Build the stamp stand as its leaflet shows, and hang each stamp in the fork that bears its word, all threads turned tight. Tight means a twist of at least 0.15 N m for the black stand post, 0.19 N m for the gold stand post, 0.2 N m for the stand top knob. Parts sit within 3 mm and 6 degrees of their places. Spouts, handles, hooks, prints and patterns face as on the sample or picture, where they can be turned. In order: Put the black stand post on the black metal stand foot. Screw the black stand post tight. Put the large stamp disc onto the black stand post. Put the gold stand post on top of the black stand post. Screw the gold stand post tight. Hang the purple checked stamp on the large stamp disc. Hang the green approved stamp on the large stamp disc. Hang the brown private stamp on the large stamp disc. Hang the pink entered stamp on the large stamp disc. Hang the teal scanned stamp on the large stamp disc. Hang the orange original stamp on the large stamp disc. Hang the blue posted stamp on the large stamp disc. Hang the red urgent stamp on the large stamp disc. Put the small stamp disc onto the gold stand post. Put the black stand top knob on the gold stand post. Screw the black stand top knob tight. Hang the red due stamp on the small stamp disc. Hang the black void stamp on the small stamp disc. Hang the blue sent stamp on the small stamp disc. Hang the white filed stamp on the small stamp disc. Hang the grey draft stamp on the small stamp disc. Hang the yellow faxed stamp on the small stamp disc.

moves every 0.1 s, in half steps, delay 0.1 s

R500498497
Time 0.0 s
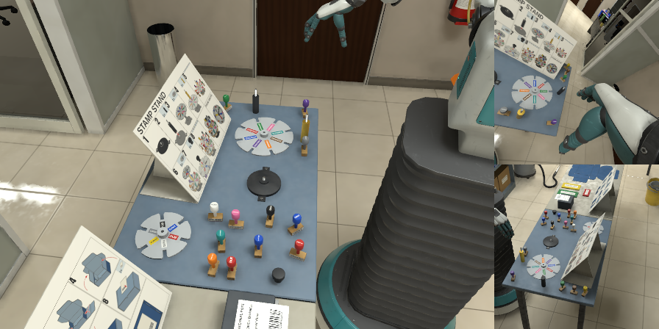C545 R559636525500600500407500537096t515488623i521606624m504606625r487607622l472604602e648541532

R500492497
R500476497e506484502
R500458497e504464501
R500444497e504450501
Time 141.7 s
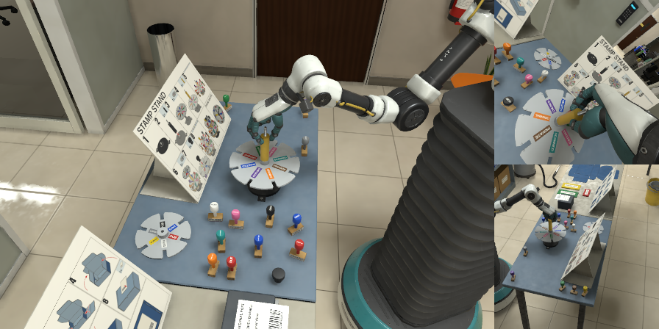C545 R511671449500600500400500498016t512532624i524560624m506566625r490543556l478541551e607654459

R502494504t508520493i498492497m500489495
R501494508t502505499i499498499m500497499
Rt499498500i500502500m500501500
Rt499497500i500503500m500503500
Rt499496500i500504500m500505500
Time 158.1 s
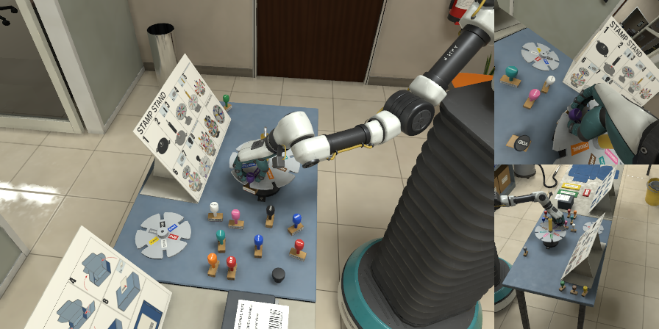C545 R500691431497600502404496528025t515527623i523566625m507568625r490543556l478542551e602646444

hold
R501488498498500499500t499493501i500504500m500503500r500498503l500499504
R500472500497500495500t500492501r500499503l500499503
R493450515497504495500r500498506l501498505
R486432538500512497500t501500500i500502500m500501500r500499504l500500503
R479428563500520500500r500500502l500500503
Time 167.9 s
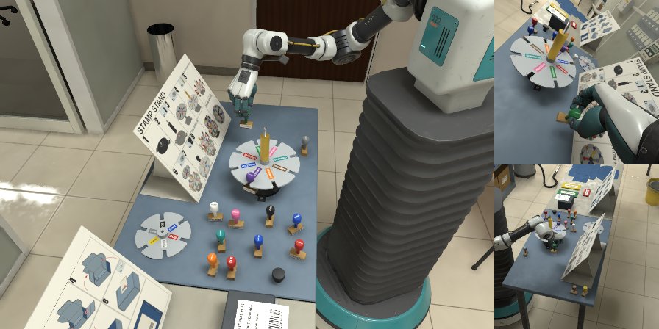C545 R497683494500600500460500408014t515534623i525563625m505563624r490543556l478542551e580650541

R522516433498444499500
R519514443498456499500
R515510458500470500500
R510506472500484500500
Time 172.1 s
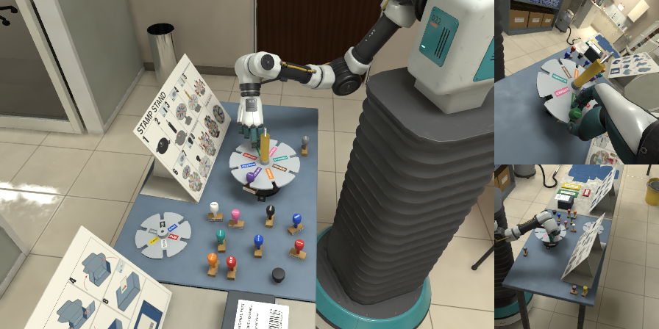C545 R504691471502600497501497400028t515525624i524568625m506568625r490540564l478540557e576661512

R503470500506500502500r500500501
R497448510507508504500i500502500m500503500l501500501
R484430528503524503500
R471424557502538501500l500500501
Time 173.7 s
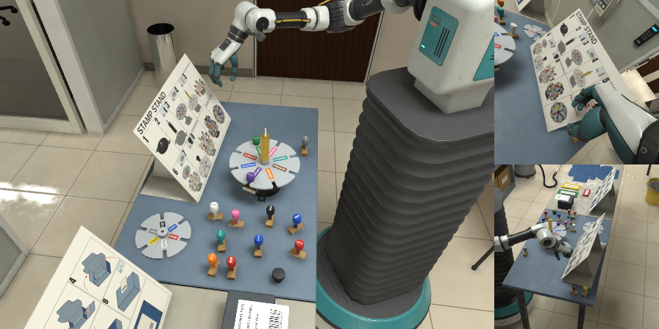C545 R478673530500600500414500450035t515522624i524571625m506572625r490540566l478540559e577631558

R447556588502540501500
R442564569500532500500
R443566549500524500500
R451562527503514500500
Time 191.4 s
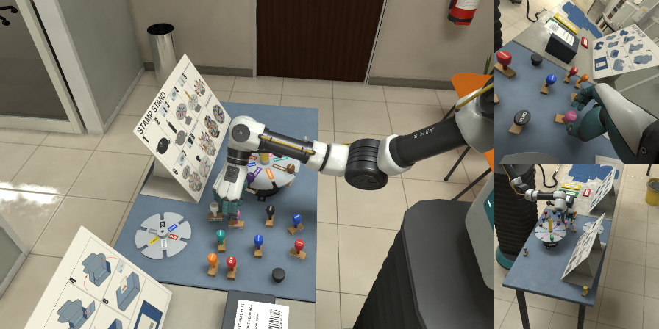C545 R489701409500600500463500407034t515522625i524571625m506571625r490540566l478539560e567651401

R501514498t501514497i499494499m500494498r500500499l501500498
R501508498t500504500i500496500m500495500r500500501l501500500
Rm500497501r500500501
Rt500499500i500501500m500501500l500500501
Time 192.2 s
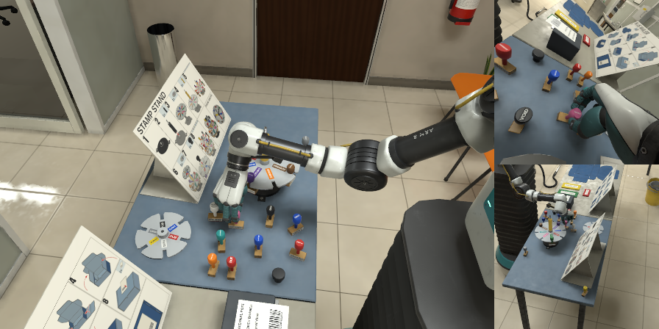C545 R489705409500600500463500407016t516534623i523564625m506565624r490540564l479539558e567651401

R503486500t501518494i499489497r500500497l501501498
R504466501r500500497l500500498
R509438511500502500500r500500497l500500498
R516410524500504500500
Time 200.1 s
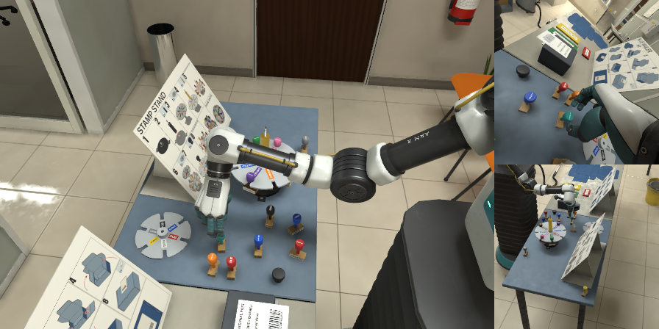C545 R480696392501600500476500403035t515522624i524572625m506572625r490541566l478539559e556647390

hold
hold
hold
R503506497
R501518498502500501500
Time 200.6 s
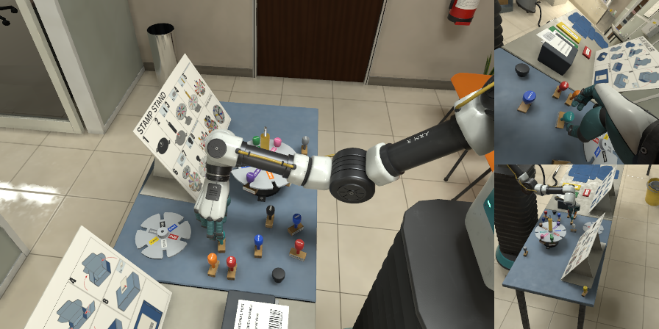C545 R479697392501600500476500403035t515522624i524572625m506572625r490541566l478539559e556647389

R501526498
R501526498t500506500i500495500m500495500
R503520497t500503500i500498500m500499500
R500514497t501514497i499494499m500494498r500500498l500500499
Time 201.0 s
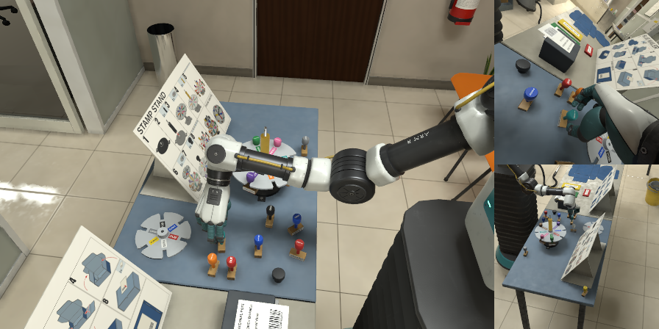C545 R479702392500600500476501403032t515523624i524570625m506571625r490541566l478539559e555647389

R500506497t500504500i500496500m500496500r500499500l501500500
R501502498m500497501
Rt500494501i500497500m500503501r500500501l500500501
Ri500496500
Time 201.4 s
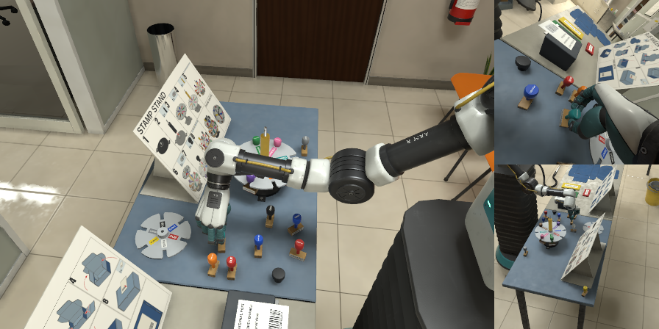C545 R479705392500600501476501403020t515530624i524565625m506566625r490540566l479539559e555647389

Ri500496500
Rt501509498i500498499m500495499r500500499l500500499
Rt502523493i499493497m499488496r500500497l501500497
Rt500500501i500501501m500496501r500500499l501500500
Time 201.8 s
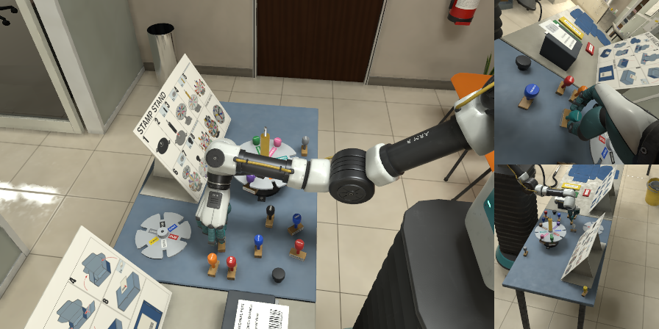C545 R479705392500600501476501403022t515528624i524561625m506568625r490540566l478539560e555647389

R503486497t499501500i500499500m500497499
R505470497t501514495i499493498m500491496r500500499l500500499
R518448497t503529488i498487495m499486494r500500497
R539428497500502500500t503529487i498488495m499486494l500500497
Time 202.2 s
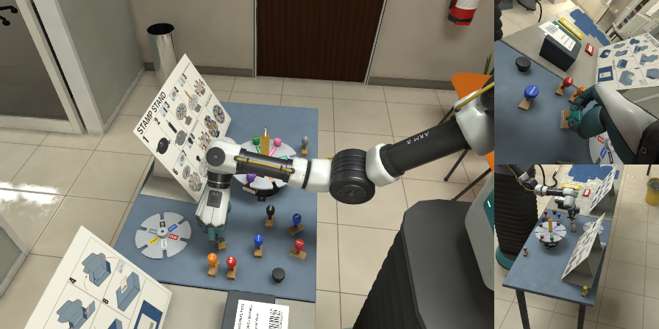C545 R480703392500600501476501403015t516532623i523559624m506565625r490540565l479539559e556647389

R562422500499504502500t502529487i498488495m500483492r500500497
R586428509t502527488i498489496m500481492r500500497l501501498
R603440521498500499500l501501498
R612454534500494497500m500481491r500500497l500501498
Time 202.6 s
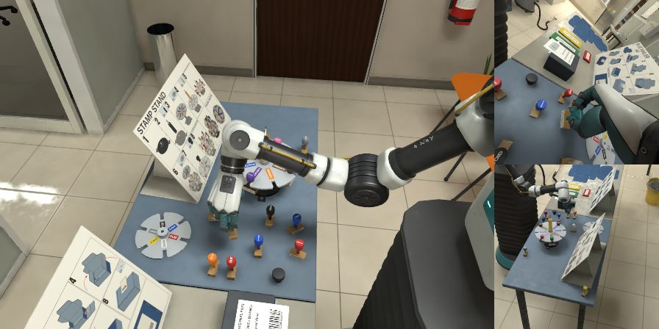C545 R490689393499600500474500404010t516535623i524556623m505565625r490540561l479540555e567654393

R612470547500490497500
R610482558500484497500t501524490i498492497m501481492r500501498l500500498
R608490564498480499500t500522491i498493498m501483493r500501498l500501498
R603500568498474499500t500521492i498494498m501484494
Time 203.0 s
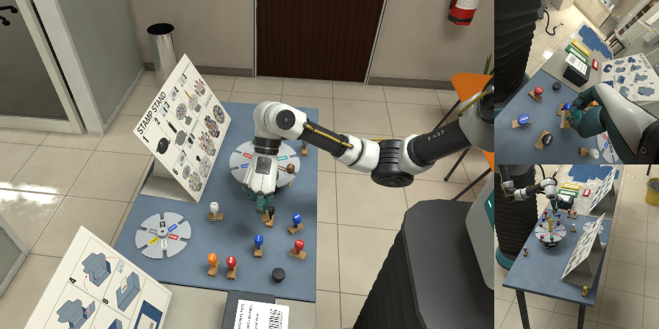C545 R512682401499600501480501402009t516536623i524555623m505566625r490540558l479541553e588656410

R596510575498466499500t500518493m501485494r499501499l500501499
R588520582498458499500t500516494i499496498m500486494
R576524590500458500500t500513496i500498500m500486495r500502499
R560524597500464500500t499506498i501505502m500489496l500500499
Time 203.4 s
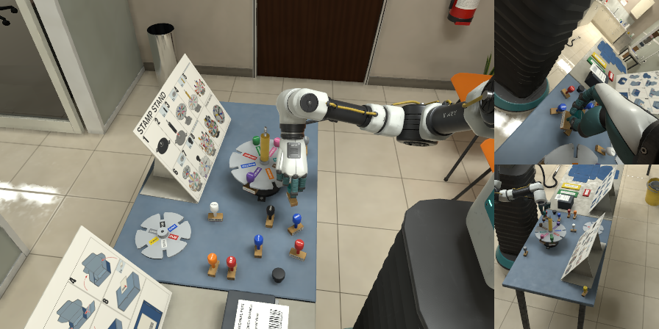C545 R531684416499600500502500400007t516537623i522552622m506566626r490541557l478542551e605643430

R544518607m500487495r500501499
R530508614501498498500t498505498m500490496
R517498613501514498500t498503500i500499500m500491497
R508492603501522498500i500499500m499492497r500500501l501500501
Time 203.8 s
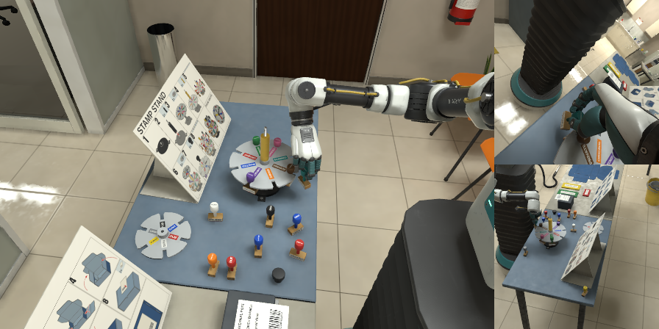C545 R541689437499600500517500401011t515534623i523556624m507565626r490543556l478542551e609633439

R499490582500524500500t499506499i500499500
R493492562500524500500t500508498m499494498
R488496539502518501500t500507498
R486500520503510500500t500504499i500502501m500496499r500500501l500499501
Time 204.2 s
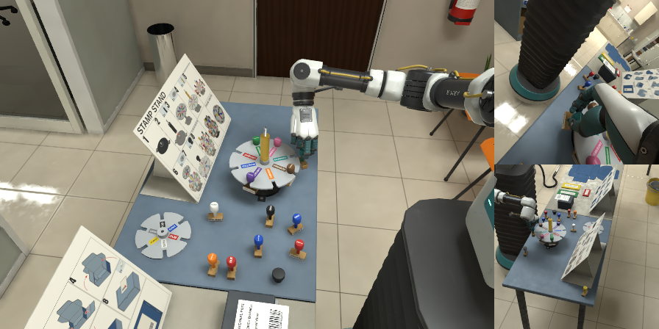C545 R542688455500600499502499400012t514532624i523555624m506563625r490543557l479542551e606628442

R489500504r500499502l500499502
R494498498i500501500r500499503
Rt499503499l501499502
Rm500496498
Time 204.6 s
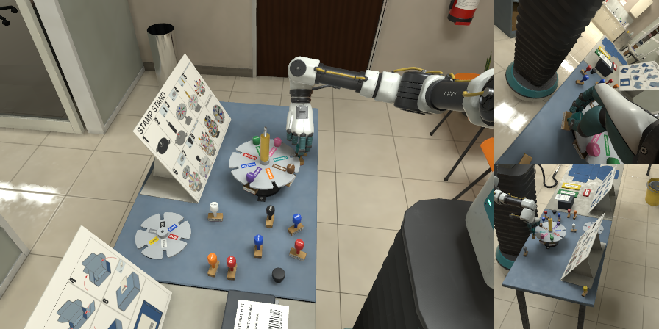C545 R539688458500600500497500400013t515532624i523557625m506564626r490542559l478541553e603629441

Rt500502499i500501500r500499502l500499502
Rt500504499i501500500
R501496496499500502500t500505499
R502496494497498503500t500507499i500499500m500496499r500501499l501501499
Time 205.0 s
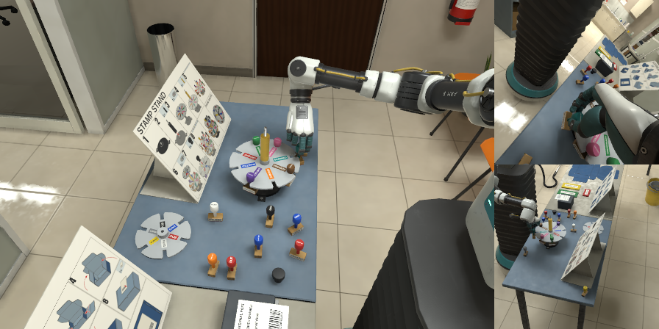C545 R539688458500600500497500400014t515531624i523557625m506563625r490541561l478540555e603629441

R502496491496496505500
R502496491496496505500r499501498l500501498
R496496492t500504499l500500499
R490496494t500503499
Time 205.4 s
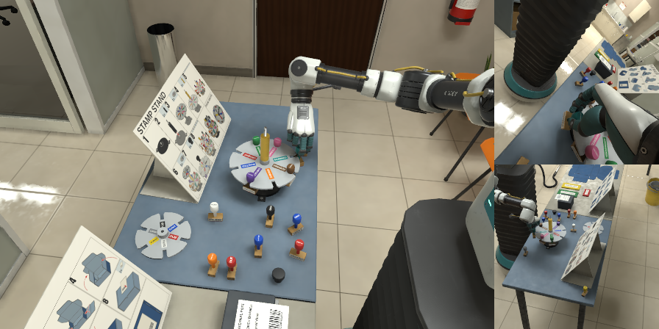C545 R539688457497600498499498400012t515533625i524556625m506564626r490542560l479541554e604629441

R485496493r500500501l501500501
R482496493
R481498492t500503499i500501500m500496498r500499501
R481498492t500502499r500499501l500499501
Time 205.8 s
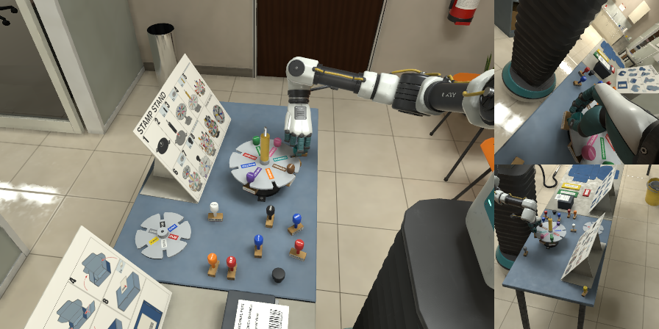C545 R537688456497600497499497400013t515532625i523556625m506564626r490542560l479541554e601630440

R485500493m500497499r500499502
R490504494t499505499m500497499l500500501
R495506496t499506499i500499500r500501500
R500508497t500507499m500496499r500501498l501500499
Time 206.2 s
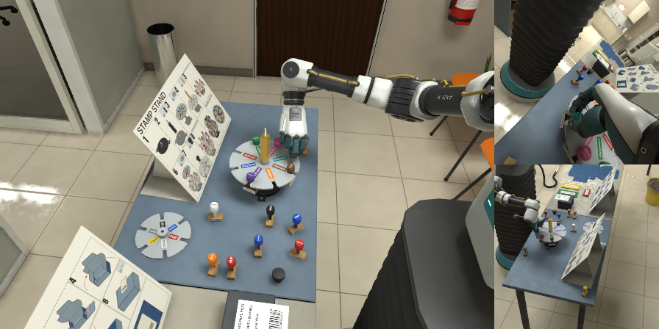C545 R533689455497600497499497400014t515531624i523557625m506563626r490541562l478540556e597633438

R501506498t500506498
R500504497500500500500t500503499m500496499l500500499
R500500497t500501500m500498499r500500501l500500501
Rt500498500i500502500m500501499
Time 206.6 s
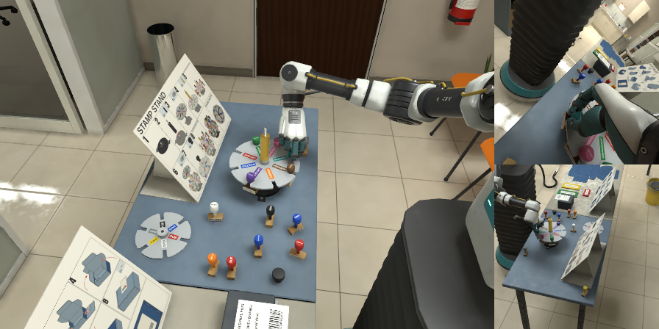C545 R533691455497600497499497400012t516533624i523556625m507564626r490541560l479540555e596634437

Rt500496500i500504500m500503500l500500501
Rt499495500i500506500m500505500
Rt499493500i500510501m500506500r500500502l500500502
Rt500496500m500502500r500499503
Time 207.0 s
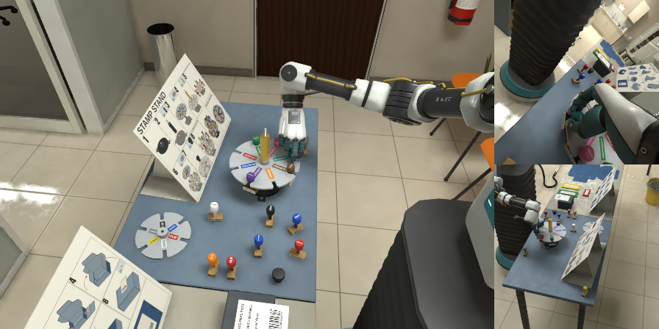C545 R533691455497600497499497400020t515529624i523560625m507567626r490541561l478540556e596634437

Rt500498500r500499503
Ri500502500l501500501
Rr500500502l501500501
hold
Rl500499501
hold
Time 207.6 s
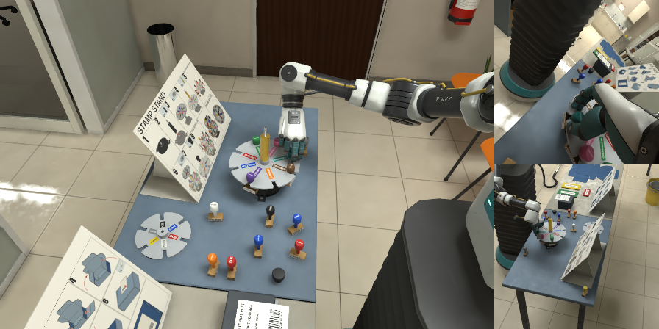C545 R533691455497600497499497400029t515525625i523568625m507569626r490540566l479539559e596634437

hold
R501478496503500497500t500497500i500503500m500502500
R496456489505500494500
R484438466504504495500t500498500
R470434436501508498500
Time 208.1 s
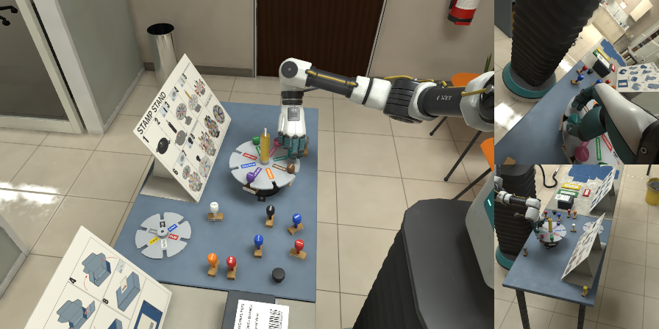C545 R533686454500600499499499400034t515522625i524571625m507571626r490540566l478539559e597633438

R452444408500514500500
R441460393500518500500
R432476388500522500500
R428486387500524500500
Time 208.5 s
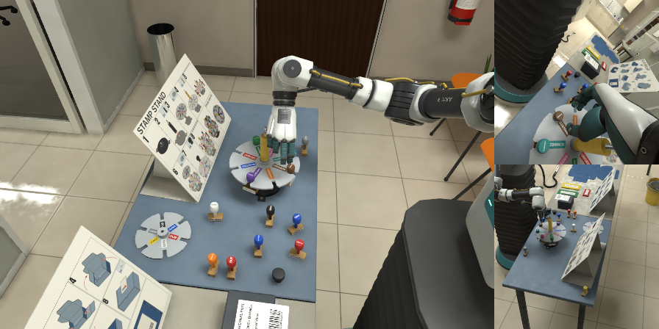C545 R523677437500600500489500401034t515522625i524571625m507571626r490540566l478539559e597634437

R423496389500524500500
R422502390500524500500
R419506391499524502500
R420508394499522502500
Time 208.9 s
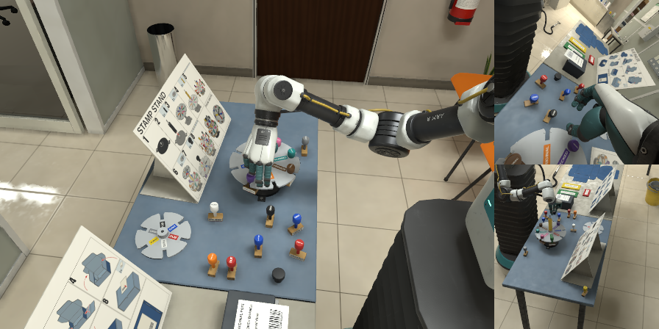C545 R508677415500600500473500404034t515522625i524571625m507571626r490540566l478539559e586647422

R417514397500522500500
R416522398502520501500
R419532401502518501500
R423540402502516501500
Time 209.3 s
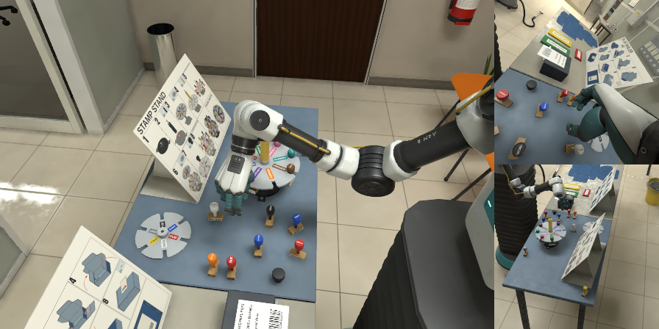C545 R491680395500600500459500409034t515522625i524571625m507571626r490540566l478539559e571654399

R434548411502512501500
R446552424502510501500
R462550445
R475544464500504503500
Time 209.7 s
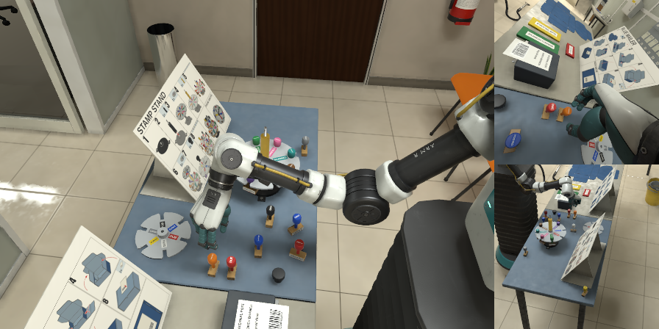C545 R478690378501600500451500413034t515522625i524571625m507571626r490540566l478539559e561654380

R488534480
R496522492
R501510496
hold
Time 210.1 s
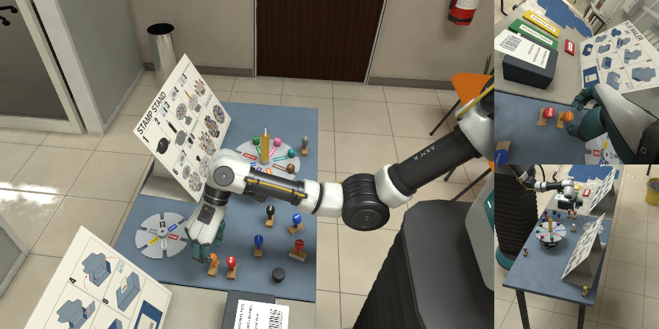C545 R475697374500600500451500413034t515522625i524571625m507571626r490540566l478539559e560653375

hold
hold
R501506498
R501516498
R501524498501500498500
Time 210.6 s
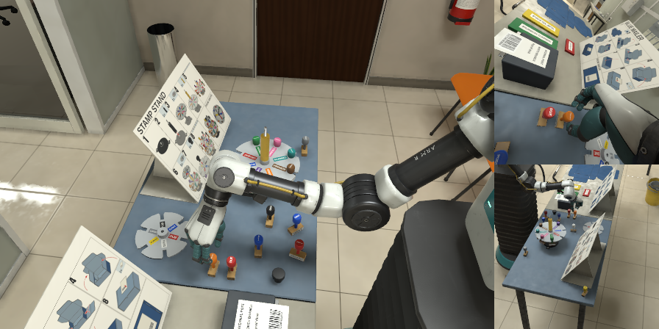C545 R475698374499600500451500413034t515522625i524571625m507571626r490540566l478539559e560653375

R501526498t500506500i500494500m500494500
R503520497i500489500
R503514497t500506500i500495500m500494500
R501508498t500505500i500495500m500494500
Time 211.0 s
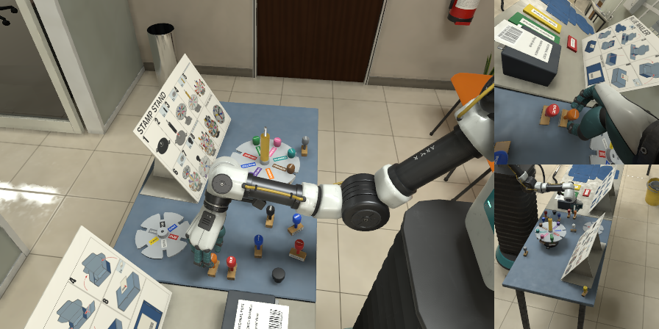C545 R475703374500600500451500413025t515526625i524566626m507567626r490540566l478539559e560653375

R501504498t500504500
Rt500501500i500499500m500498499
Rt501513496i499494498m499493497r500500498l500500499
Rt502524491i498489496m499488494r500500497l501500497
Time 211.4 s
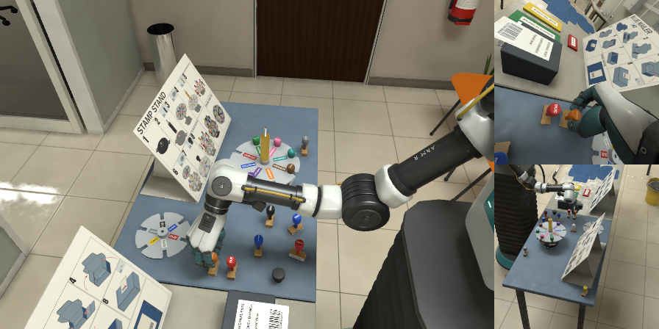C545 R475704374500600500451500413018t515529625i524562626m507563626r490540566l478539559e560653375

Rt503526490i498488495m499487494r500500497
Rt502522492i498488496m500488495r500500497l501501497
R503484500t501517495i499490497m500490496r500500497
R506466502500502500500r500500497l501501498
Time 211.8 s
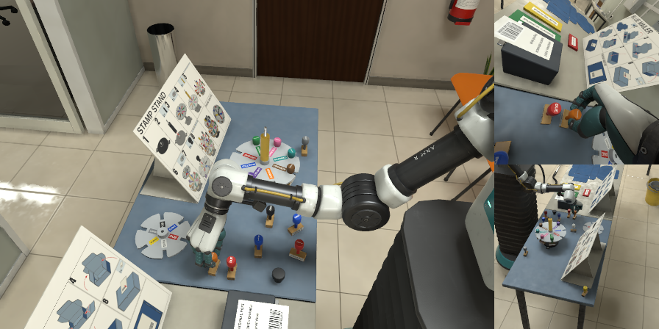C545 R475705374500600500451500413015t515532624i524562625m506562625r490540563l479539556e560653375

R518442513500510500500t501516494r500500497l500500498
R535424530500520500500t501515495i498492498m499491497l500500498
R557420550500532500500t501514496i498493498m499492497r500501497l500500498
R574424567500542500500t501516495i498492497l500501498
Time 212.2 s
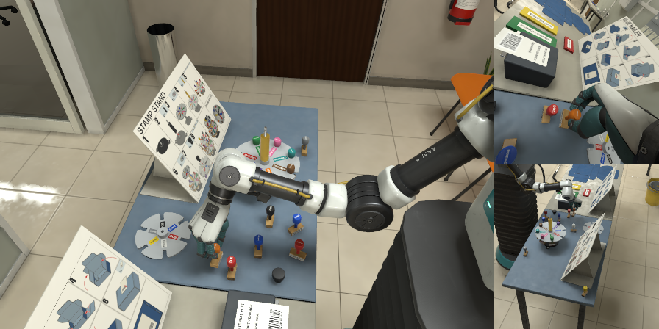C545 R478695377500600500445500416015t515531624i524561625m506562625r490540559l479540553e564655377

R589436574500548500500t501518494i498491497m500491496
R596450575500552500500t502519494m500490496r499501499l500501499
R599460578498554499500t502520494i498490497l500501499
R598466579498554499500r500501499
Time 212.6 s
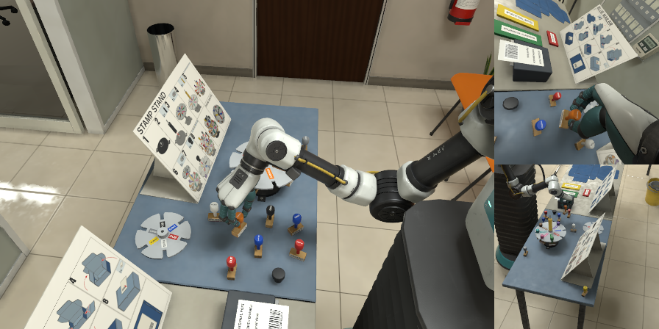C545 R494683392499600500422500438015t515531624i523561625m506562625r490541557l478541551e583662388

R592472580498552499500r500501499
R584478581501552498500t501518494i499490497r500501499
R566496571501550498500t501516495i499491497m500491497
R544520553500546500500t501515495i499492497m500492497
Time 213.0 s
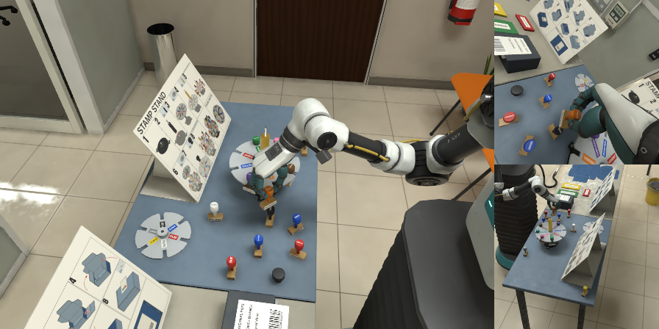C545 R513677408500600500405500470015t515531624i524561626m506562626r490543556l478542551e609657413

R525542539498538499500t501512496i499494497m500493497
R507550529500530500500t501510497i499495498m500494497
R496544523500518500500m500495498
R493528518500510500500t501515496i499493498m499493497
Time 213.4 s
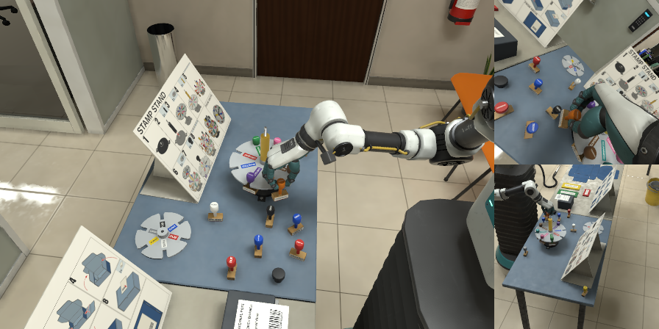C545 R520684418500600500400500496016t515530624i524561625m507562626r490543556l478542551e621652418

R494512513t501518495i498492498m499491497
Rt501518494
Ri498491497m500491496
Rt501515495i499492497m500492496
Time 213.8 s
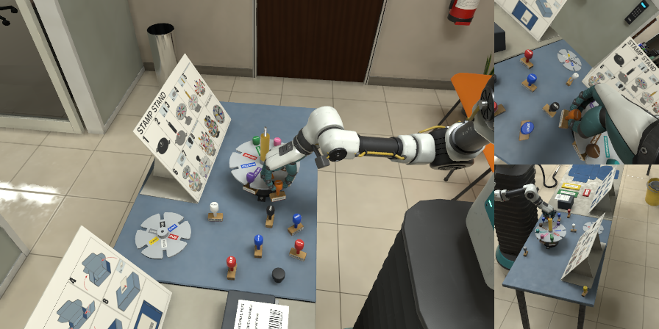C545 R519688421500600499400500501015t515531624i524561626m506562626r490543556l478542551e621653416

Rt501514496
Rt501514496i499493498m500493497
Rt501515496
Rt501516495m500492497
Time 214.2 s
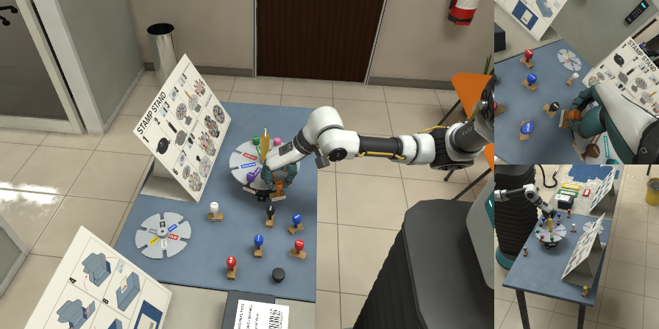C545 R519688420500600500400500501016t515531624i524561625m506562625r490543556l478542551e621653416

R497500497
Rt501515495
R497498497
Rt501514496m500493497
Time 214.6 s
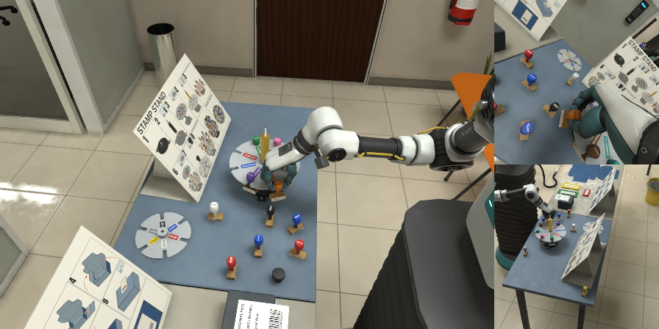C545 R518688420500600500400500501015t515531624i524561625m506562626r490543556l478542551e621654416

hold
hold
R496498505503500500500
R494498510504498501500
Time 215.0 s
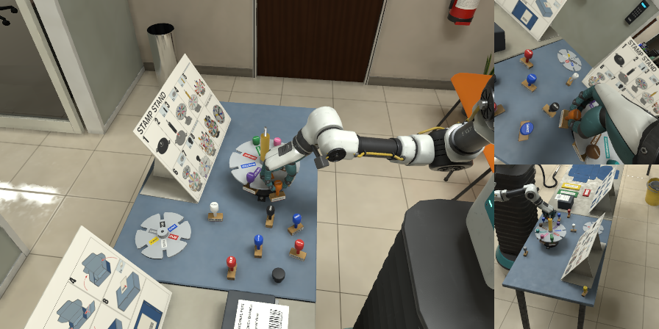C545 R518688420500600500400500501016t515531624i524561625m507562626r490543556l478542551e621654416

R490498518
R492496522
R491498524
R492500522
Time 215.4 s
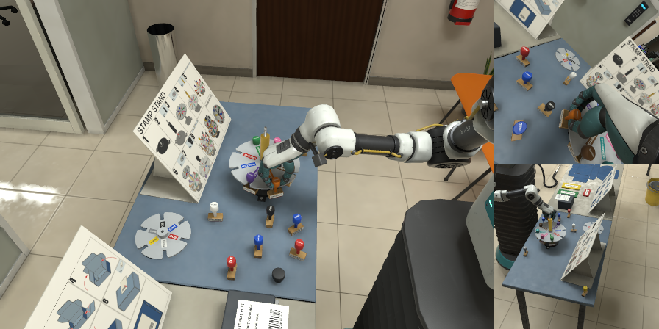C545 R517688424500600501400500500016t515531624i524561625m507562626r490543556l478542551e620652418

R494502516
R495504512
R496506505
R499508502
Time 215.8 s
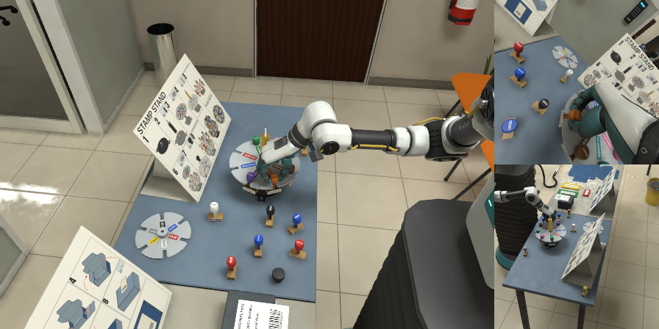C545 R516689428500600501400500500016t515531624i524561625m507562626r490543556l478542551e619651421

R498508499
R500506497t501511497i499494498m499494498
Rt500504499i500498499m500498499
R500502497t500499500i500501500m500501500
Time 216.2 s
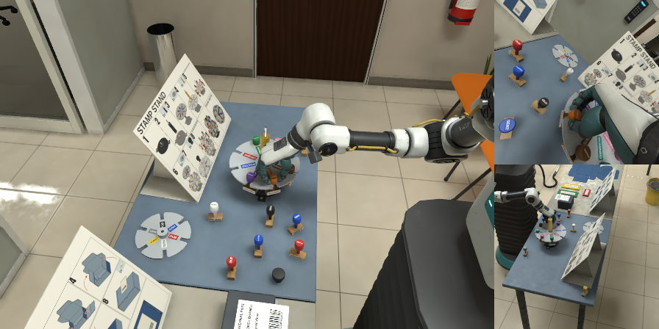C545 R516691428499600501400499500016t515531624i524561625m507562626r490543556l478542551e619651420

Rt500497500i500503500m500503500
Rt500495500i500505500m500505500
Rt500494500i500507500m500507500r500498504l500499504
Rt501494500m500504500r500499504l500499503
